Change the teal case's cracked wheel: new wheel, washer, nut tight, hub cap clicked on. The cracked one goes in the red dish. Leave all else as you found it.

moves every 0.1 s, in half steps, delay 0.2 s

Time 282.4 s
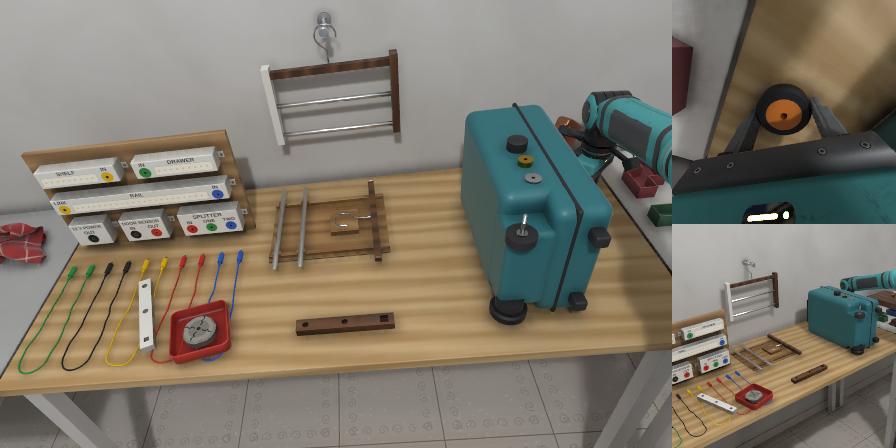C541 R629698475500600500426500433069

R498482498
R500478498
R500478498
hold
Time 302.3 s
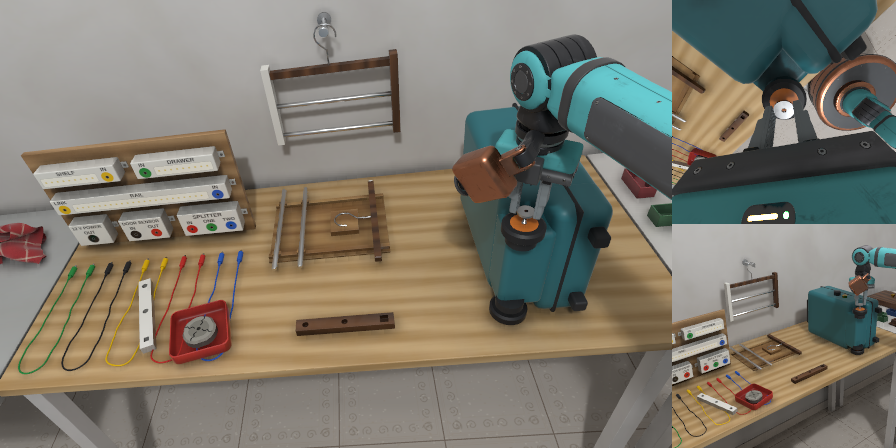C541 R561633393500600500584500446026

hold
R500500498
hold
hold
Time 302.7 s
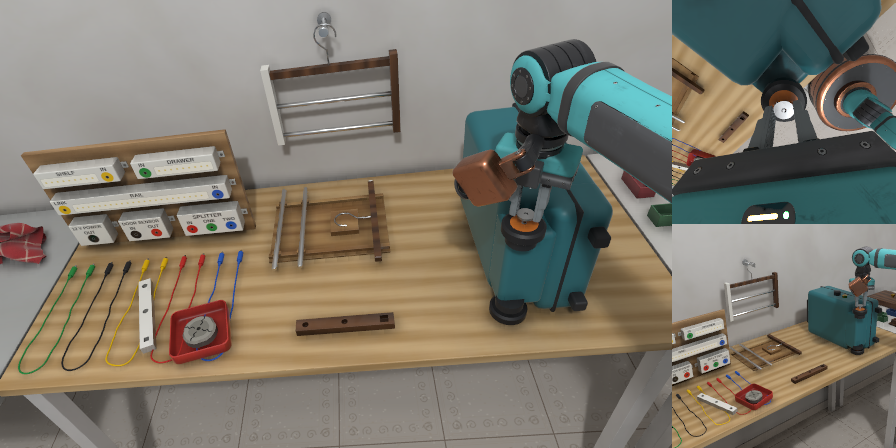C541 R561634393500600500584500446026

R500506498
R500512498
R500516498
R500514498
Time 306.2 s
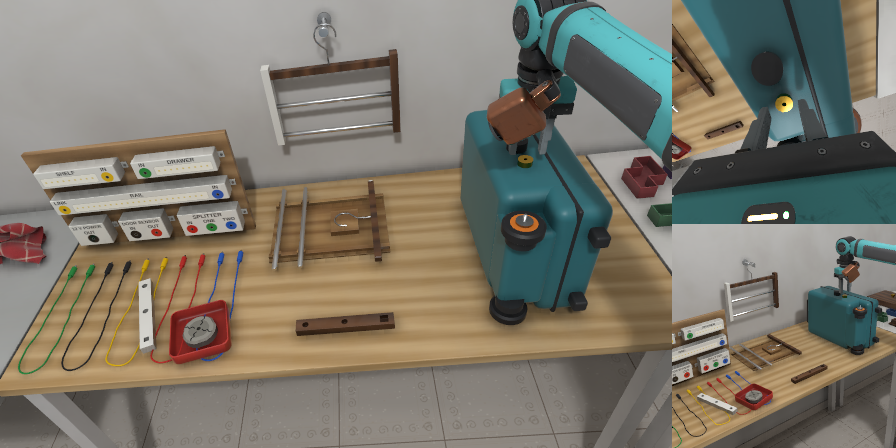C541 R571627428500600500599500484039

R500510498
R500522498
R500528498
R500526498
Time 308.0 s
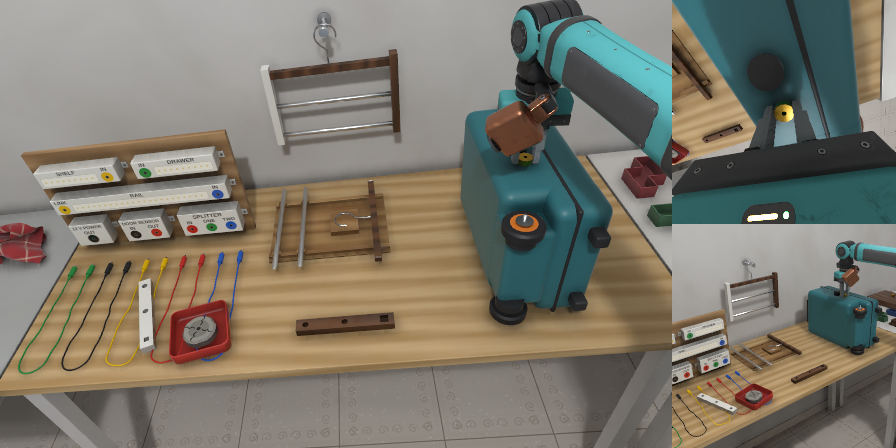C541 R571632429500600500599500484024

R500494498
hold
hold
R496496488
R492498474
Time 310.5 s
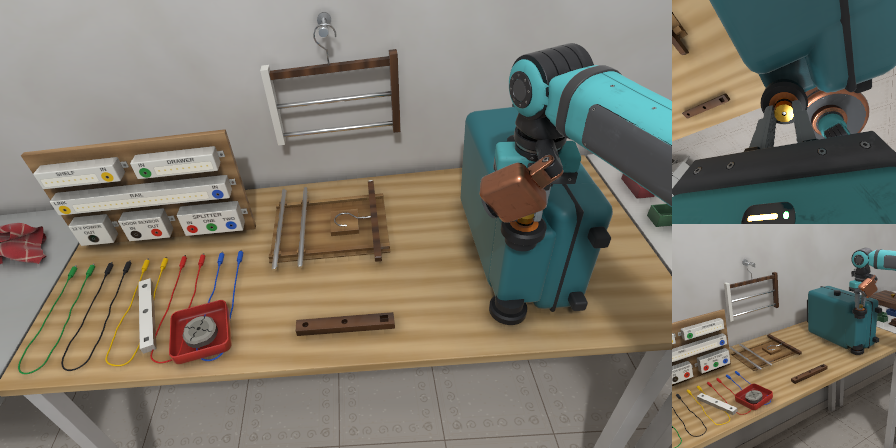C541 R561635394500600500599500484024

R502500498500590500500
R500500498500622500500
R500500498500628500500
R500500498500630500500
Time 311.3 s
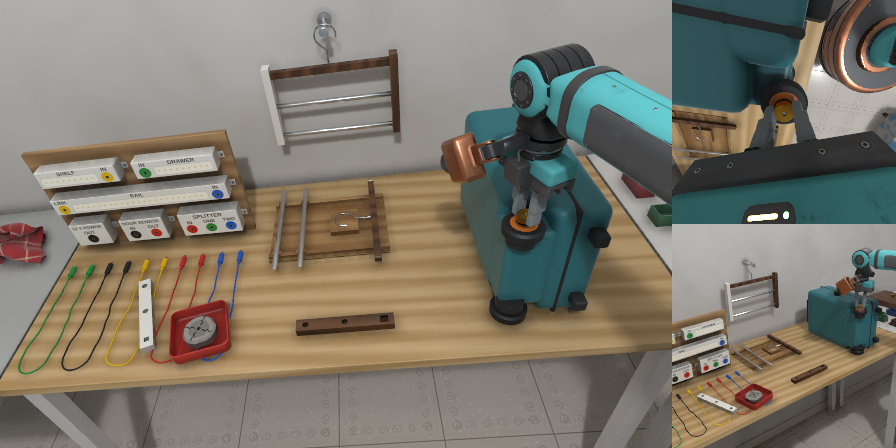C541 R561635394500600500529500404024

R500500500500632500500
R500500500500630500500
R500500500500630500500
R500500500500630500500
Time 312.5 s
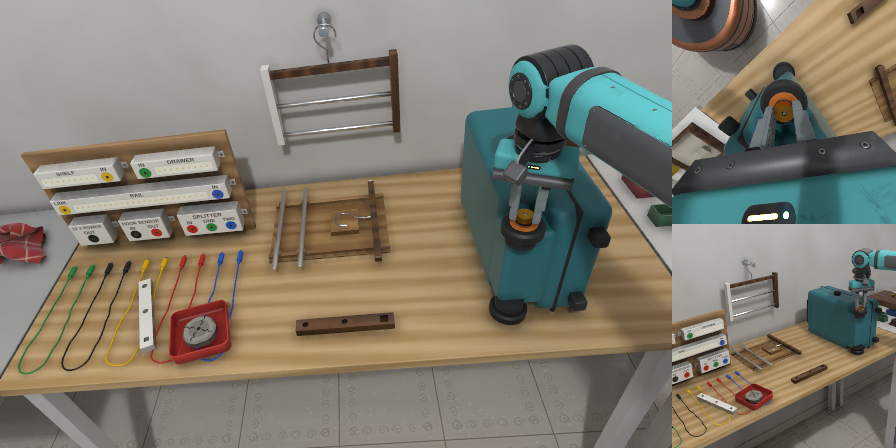C541 R561635393500600500409500542024

R502500500500630500500
R502500500500630500500
R502500500500632500500
R502500498500632500500
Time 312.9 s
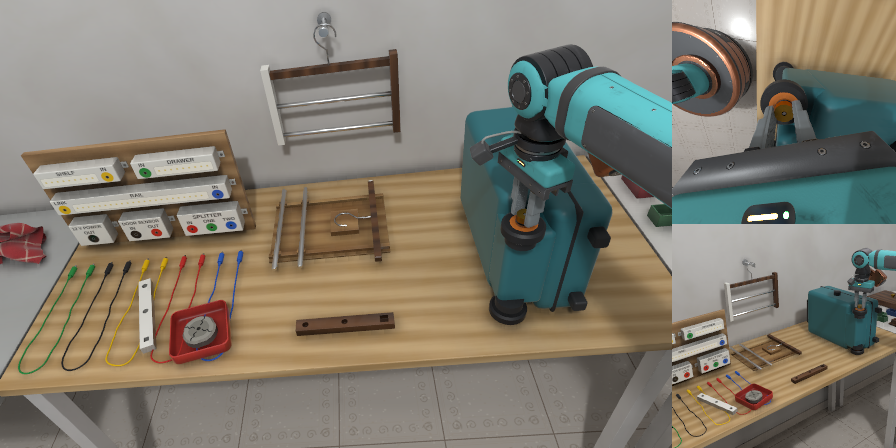C541 R561635393500600500476500597024

R502500498500630500500
R502500498500630500500
R502500498500622500500
R502500498500586500500
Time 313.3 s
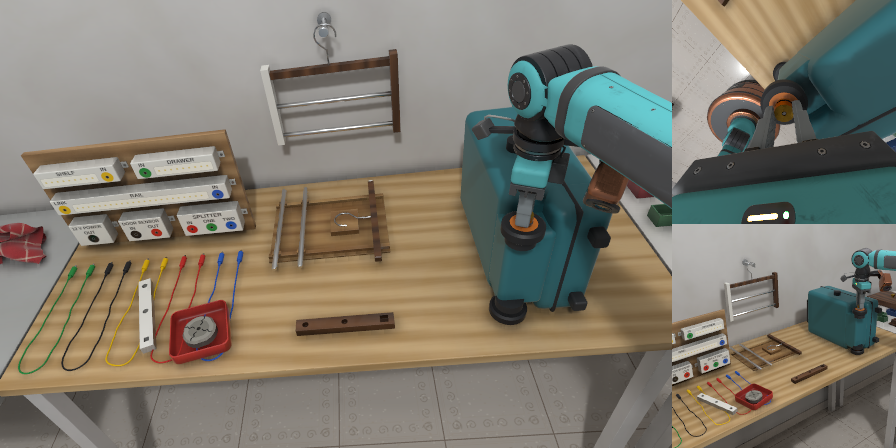C541 R561635394500600500553500585024

R502500498500544500500
hold
hold
hold
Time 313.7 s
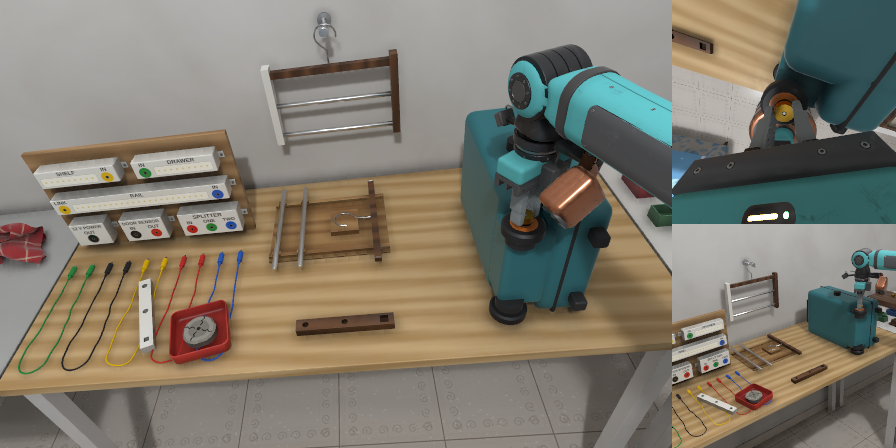C541 R561635394500600500585500552024

R502498496
R502498496500500500510
R502498496500500500509
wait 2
R500496498500494500500
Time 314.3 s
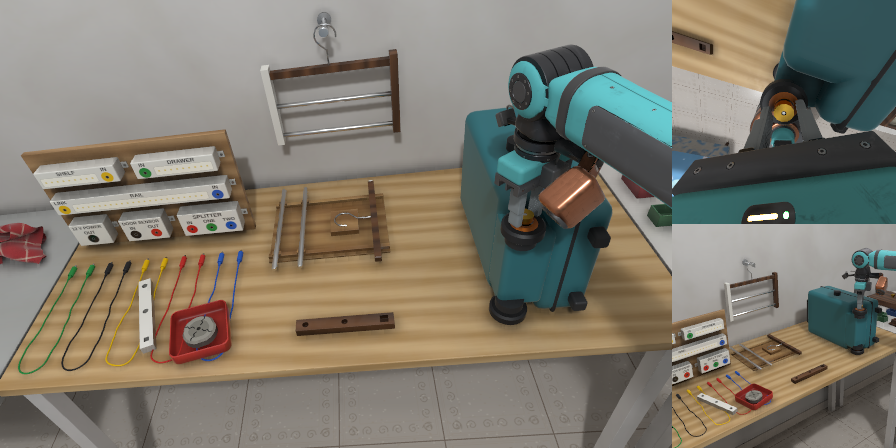C541 R561636393500600500586500551033

R500496498500458500500
R500496498500416500500
R500498498500384500500
R500498498500374500500
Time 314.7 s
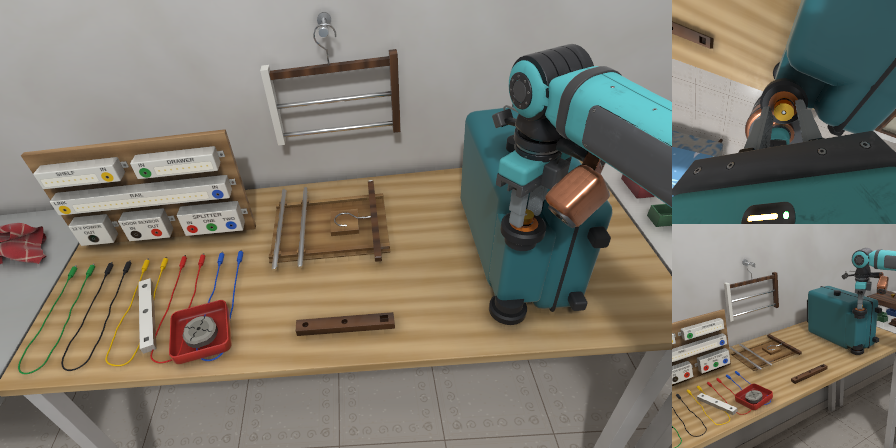C541 R561635393500600500578500562033

R500498498500372500500
R502498498502372500500
R502498498502374500500
R502498498502374500500
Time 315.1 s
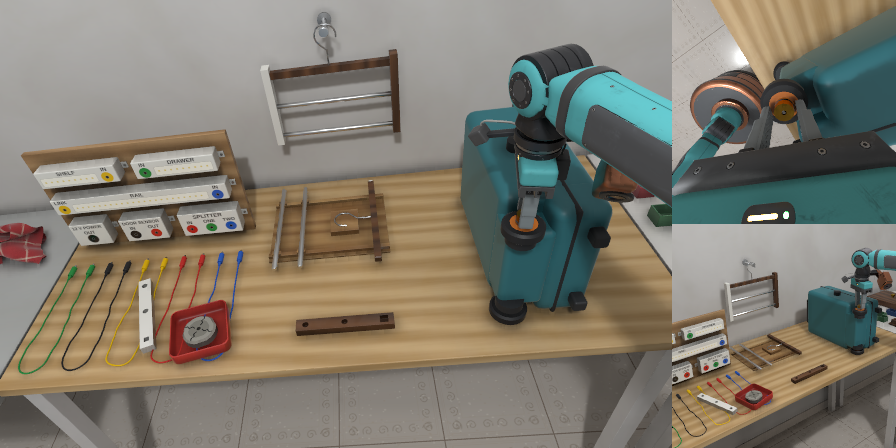C541 R561635393500600500513501599033

R500498498500374500500
R500498498500372500500
R500498498500372500500
R500498498502372500500
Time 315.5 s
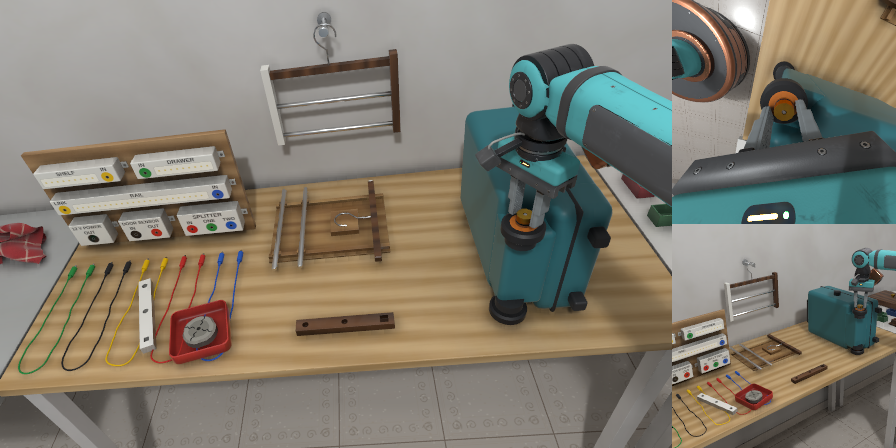C541 R561635394500600500439500580033

R500498498502374500500
R500498498502374500500
R500498498500374500500
R500498498500372500500
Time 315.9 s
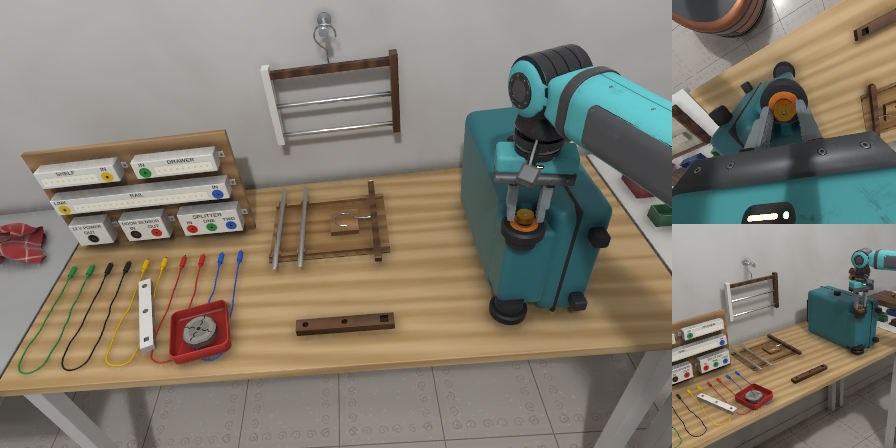C541 R561635394500600500401500513033

R500498498500372502500
R502498498500372502500
R502496498500374502500
R500496498500374500500
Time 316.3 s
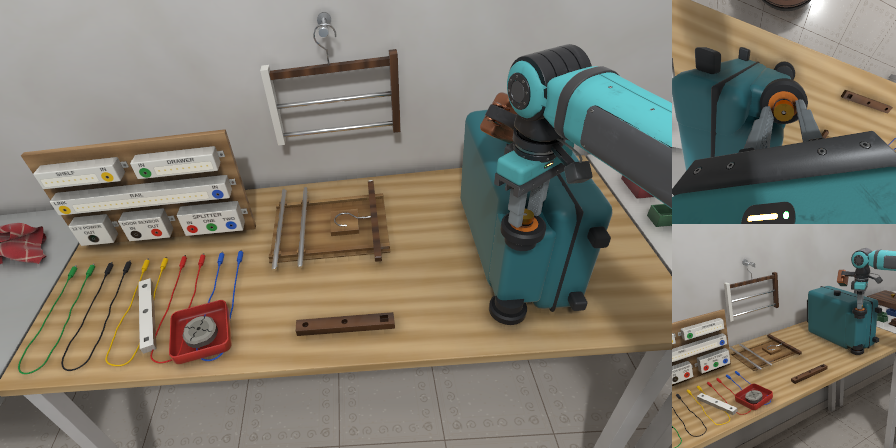C541 R561636394500600500421500439033

R500498498500374500500
R500498498500372500500
R500498498500372502500
R500498498500374502500
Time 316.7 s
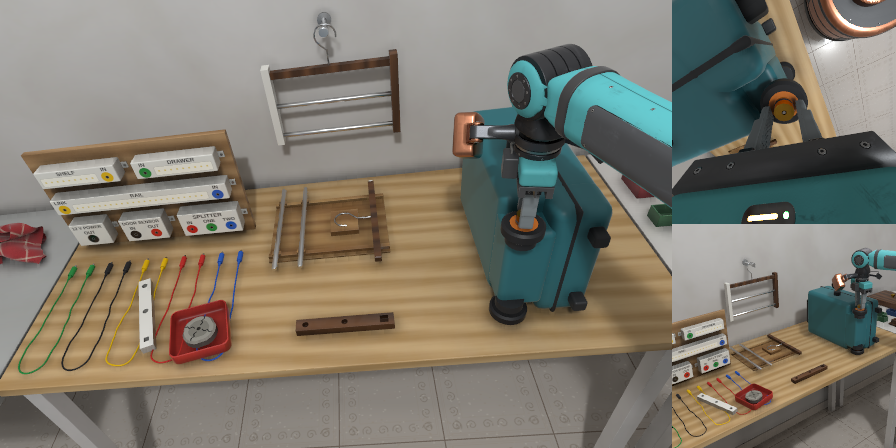C541 R561635394500600500487500401033

R502498498500374500500
R502498498500374500500
R500498498500372500500
R500498498500380500500
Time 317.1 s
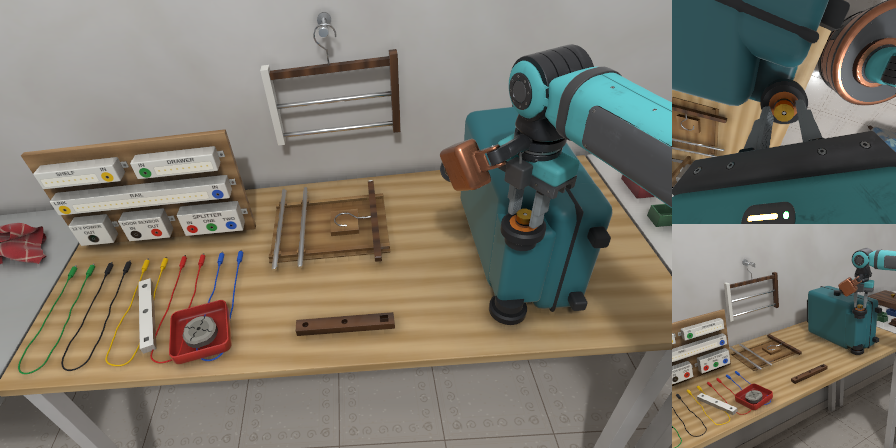C541 R561635394500600500561500421033

R500498498500416500500
hold
hold
R500498498500498500467
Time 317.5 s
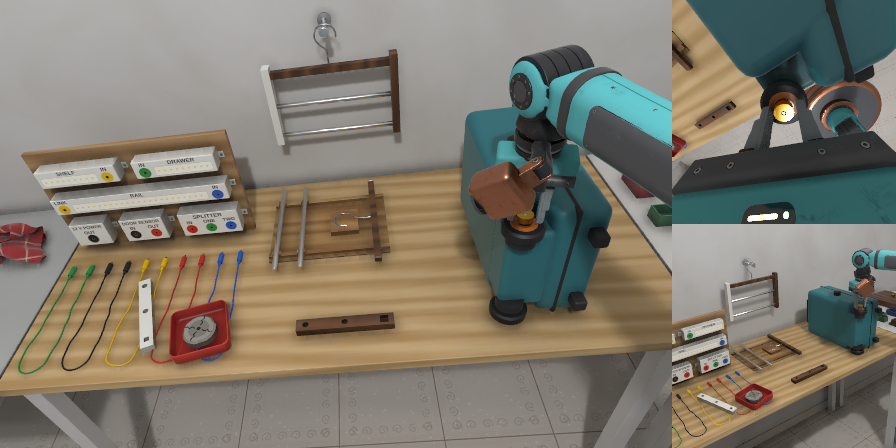C541 R561635394500600500596500473033

R500498498500500500500
hold
hold
R500498498500508500500
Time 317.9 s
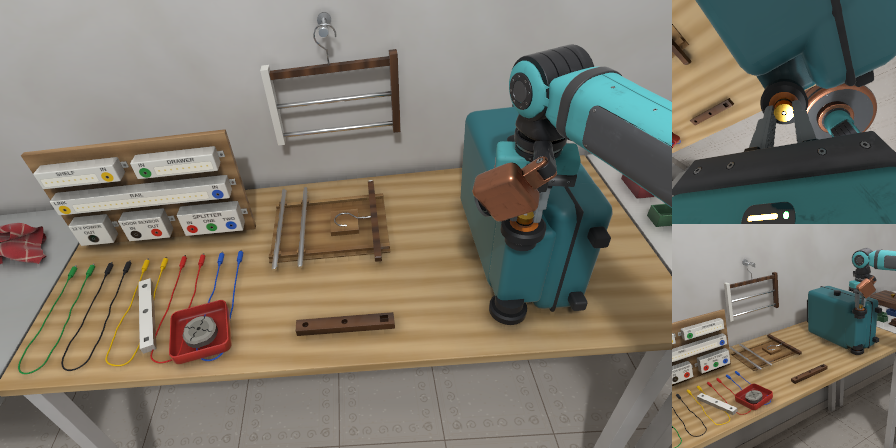C541 R561635394500600500597500475024

R500498498500544500500
R500498498500586500500
R500498498500614500500
R500498498500624500500
R500498498500626500500
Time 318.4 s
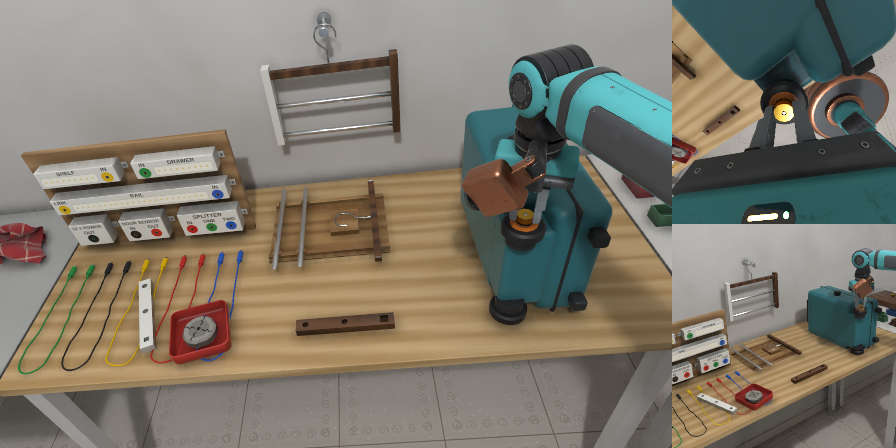C541 R561636394500600500589500454024

R500498498500628500500
R500498498500628500500
R500498498500628500500
R500498498500626500500
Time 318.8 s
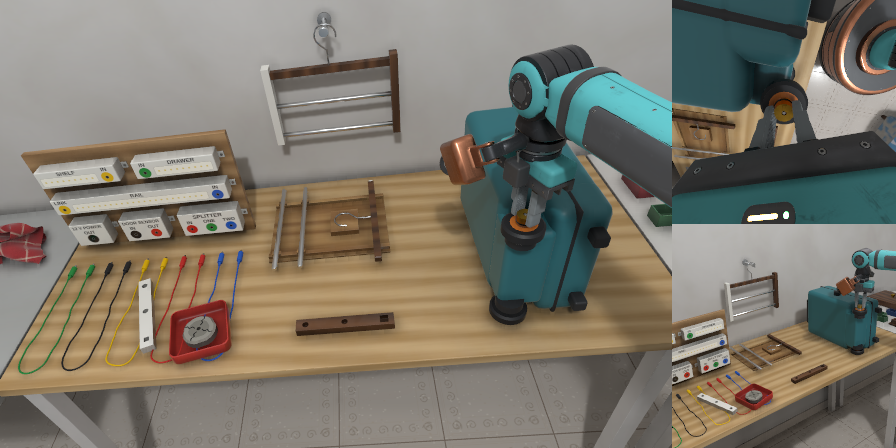C541 R561636394500600500531500405024

R500498498500626500500
R500498498500626500500
R500498498500628500500
R500498498500628500500
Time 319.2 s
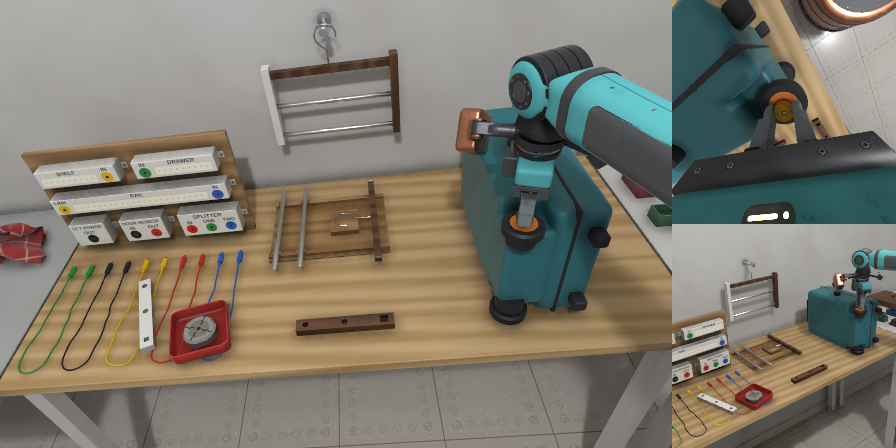C541 R561636393500600500455500411024

R500498498500628500500
R500498498500626500500
R500498498500626500500
R500498498500628500500
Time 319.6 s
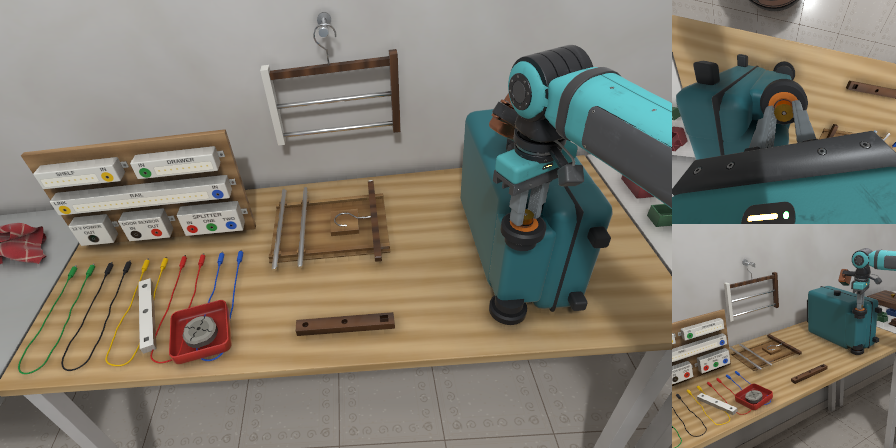C541 R561636393500600500405500469024

R500498498500628500500
R500498498500628500500
R500498498500626500500
R502498498500626500500
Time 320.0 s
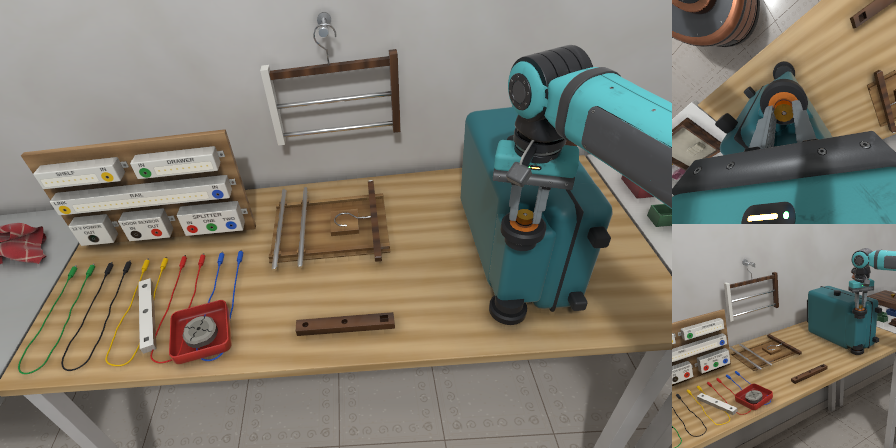C541 R561636393500600500411500545024

R502498498500626500500
R502498498500628500500
R502498498500628500500
R502498498500628500500
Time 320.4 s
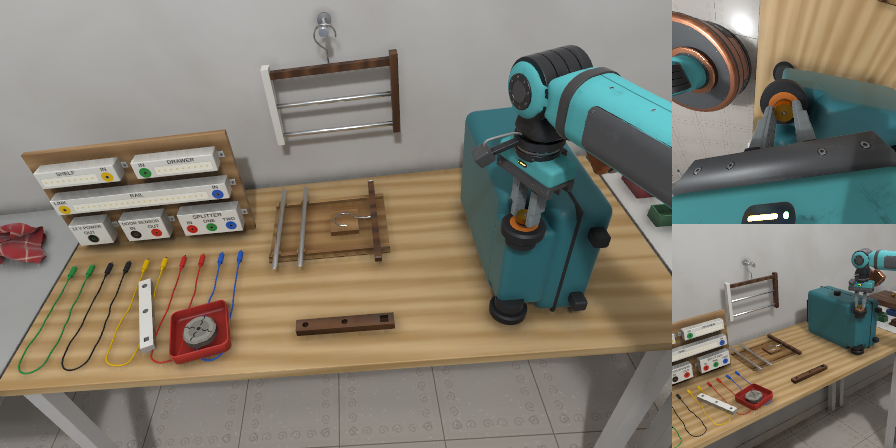C541 R561636393500600500469500595024

R502498498500628500500
R502498498500626500500
R502498498500620500500
R502498498500584500500
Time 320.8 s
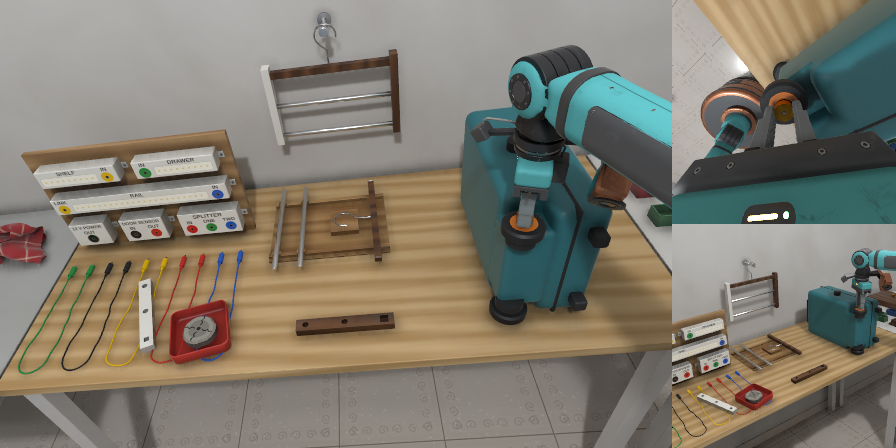C541 R561636394500600500545500589024

hold
hold
hold
hold
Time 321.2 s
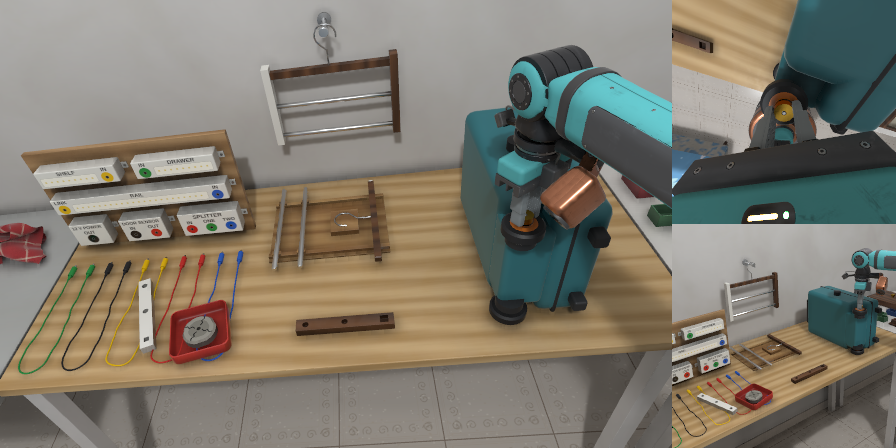C541 R561636394500600500586500551024

R502498498500500500510
R502498498500500500509
hold
hold
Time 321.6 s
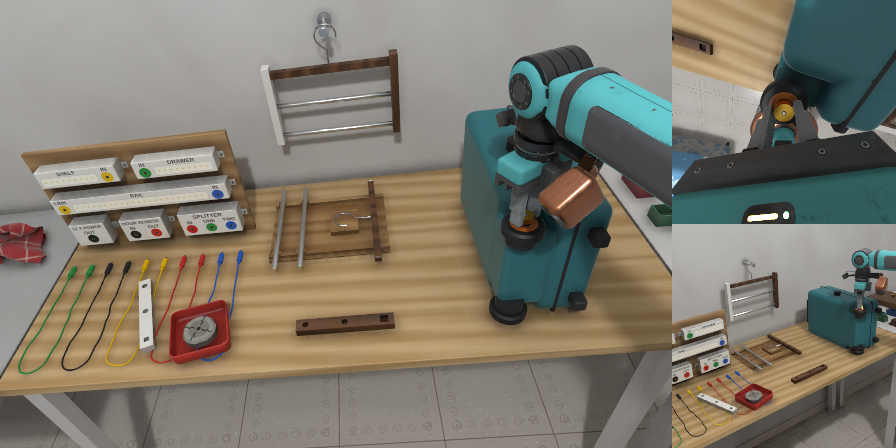C541 R561636394500600500586500551034

R500496498500476500500
R500496498500434500500
R500498498500398500500
R500498498500378500500
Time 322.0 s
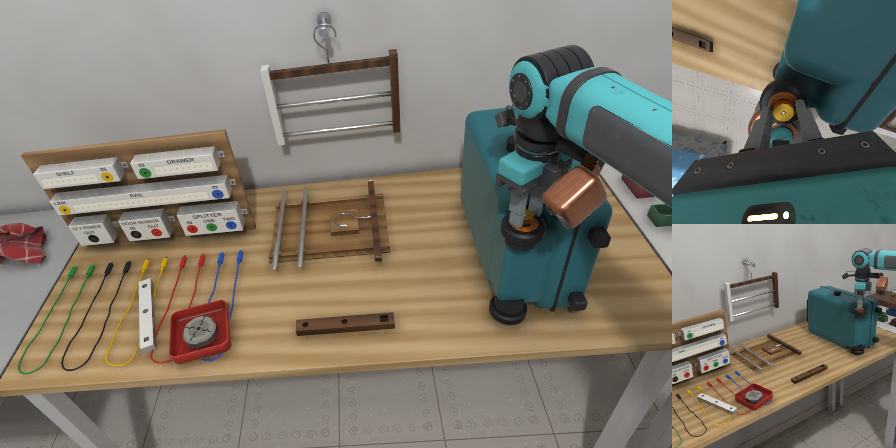C541 R561636394500600500582500557033

R500498498502374500500
R500498498502372500500
R500498498502372500500
R500498498500372500500
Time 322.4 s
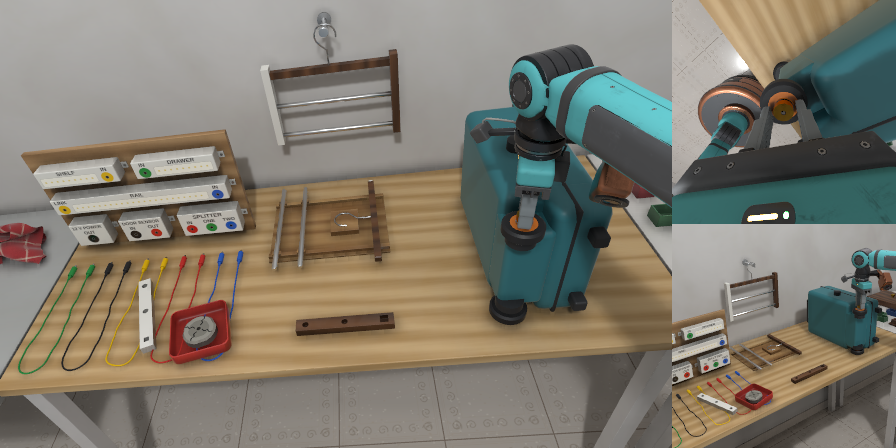C541 R561636394500600500523500597033

R500498498500374500500
R500498498500374500500
R500498498502374500500
R500498498502372500500
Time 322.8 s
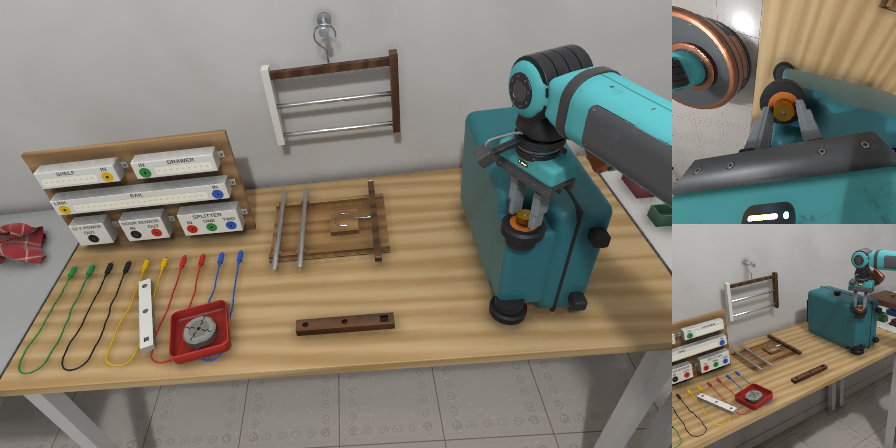C541 R561636394500600499447500585033

R502498498502372500500
R502498498502372500500
R500498498500374500500
R500496496500374500500
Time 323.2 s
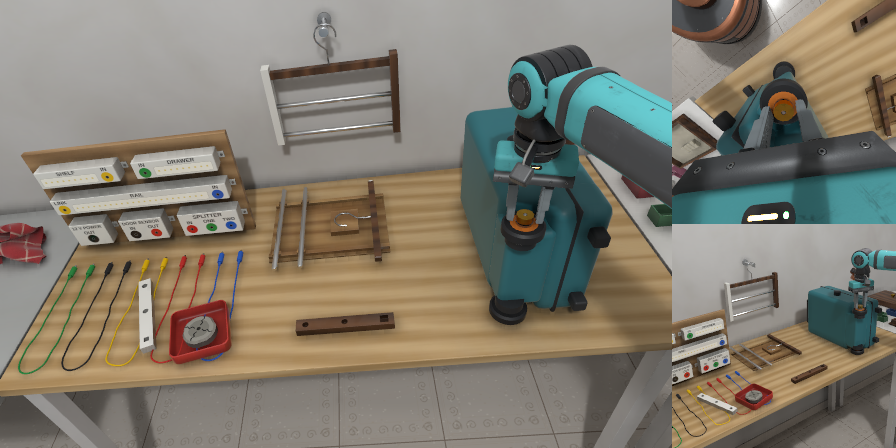C541 R561636394500600500403500523033

R500496498500374500500
R500498498500372502500
R500498498500372502500
R500498498500374502500
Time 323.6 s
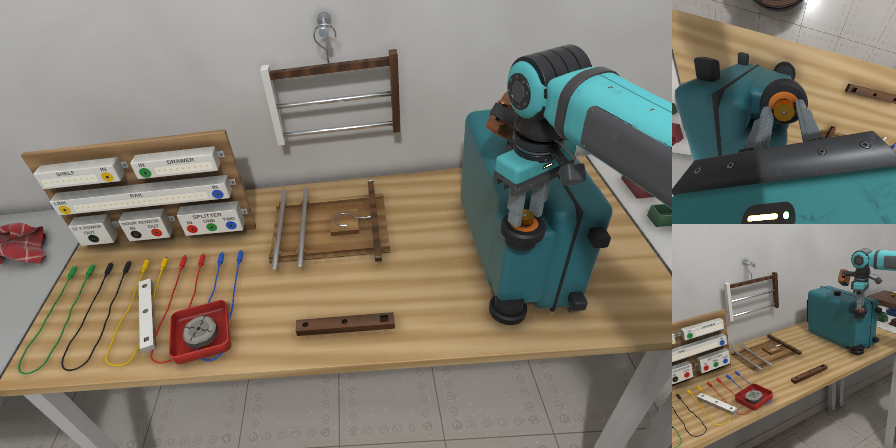C541 R561636394501600500415500447033

R502498498500374500500
R502498498500374500500
R500498498500372500500
R500498498500372502500
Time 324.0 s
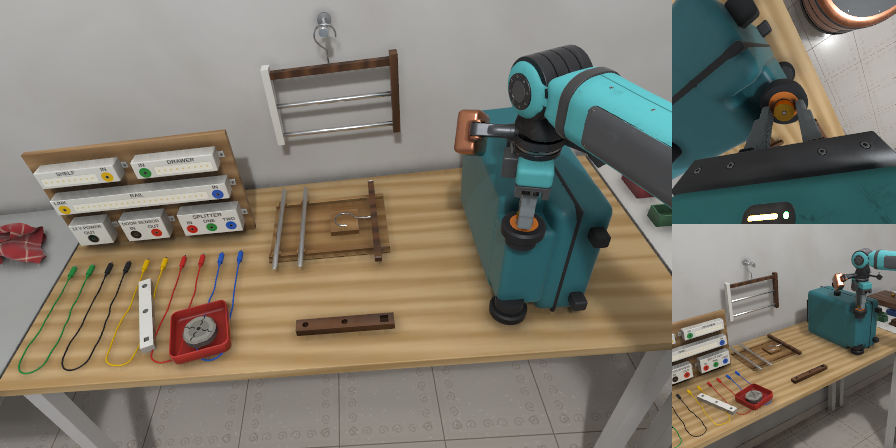C541 R561636394500600500477500403033

R500498498500372502500
R502498498500374500500
R500496498500374500500
R500496498500374500500
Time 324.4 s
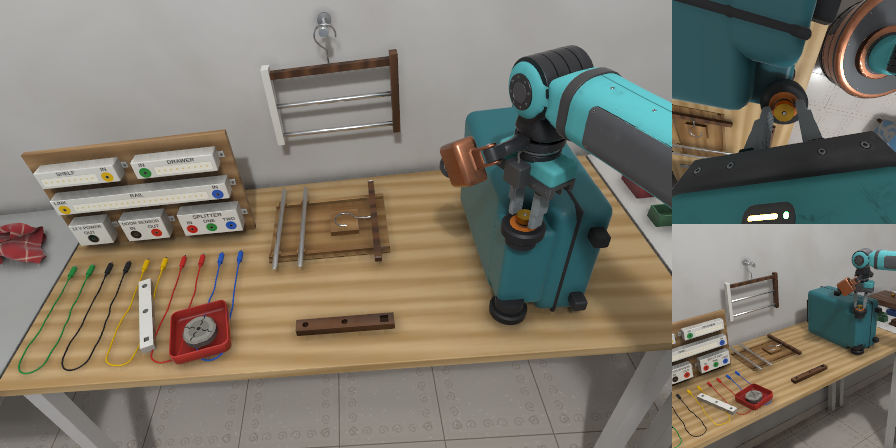C541 R561636394500600500553500415033

R500498498500396500500
R500498498500438500500
hold
hold
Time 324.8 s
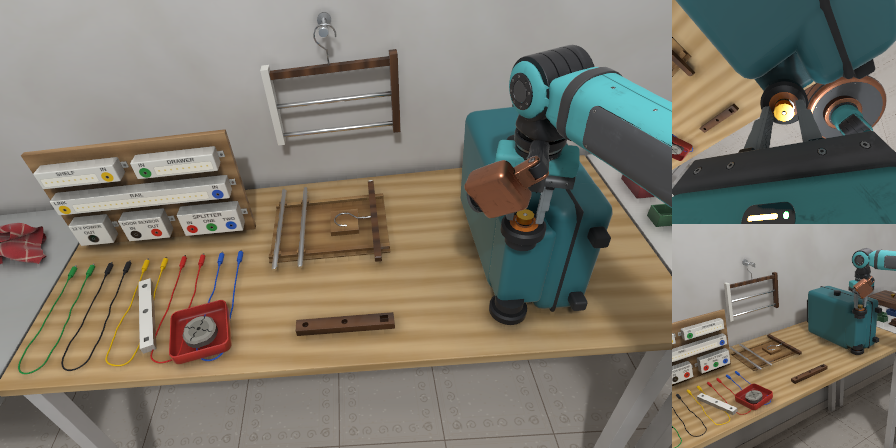C541 R561636394500600500595501470033

R502498498500500500467
hold
hold
hold
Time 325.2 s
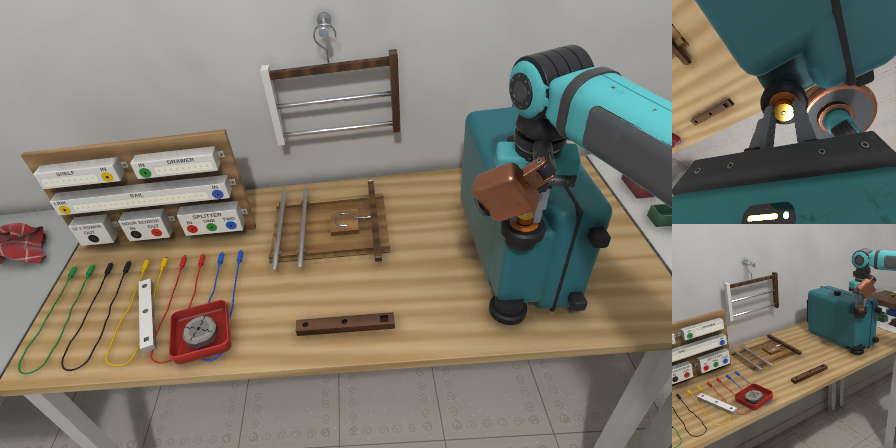C541 R561636394500600500597500475024

R500498498500524500500
R500498498500566500500
R500498498500604500500
R500498498500622500500
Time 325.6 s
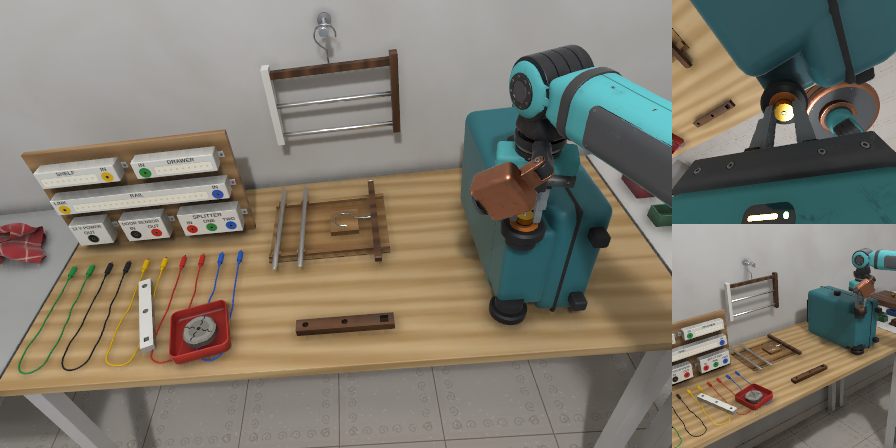C541 R561636394500600500596500472024

R500498498500626500500
R500498498500626500500
R500498498500626500500
R500498498500626500500
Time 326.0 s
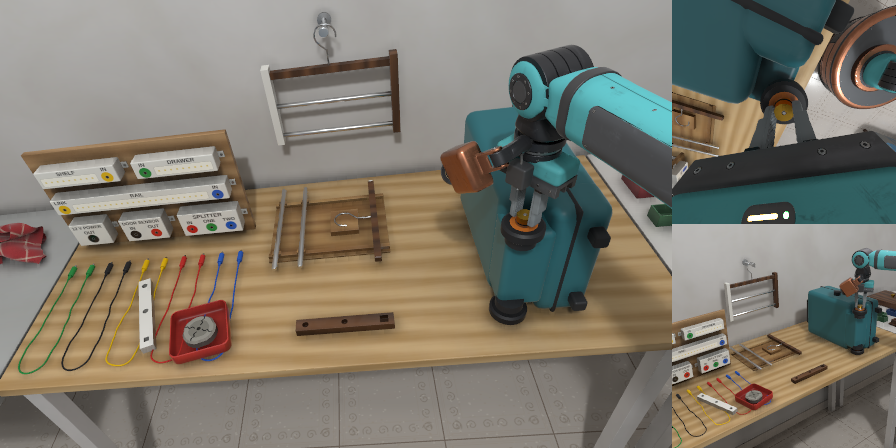C541 R561636394500600500549500413024

R500498498500628500500
R500498498500628500500
R500498498500628500500
R500498498500626500500
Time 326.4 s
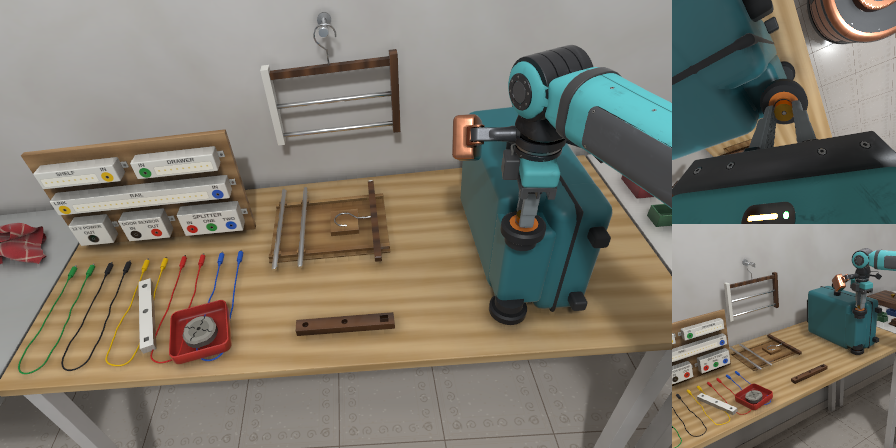C541 R561636394500600500473500404024

R500498498500626500500
R500498498500626500500
R500498498500628500500
R500498498500628500500
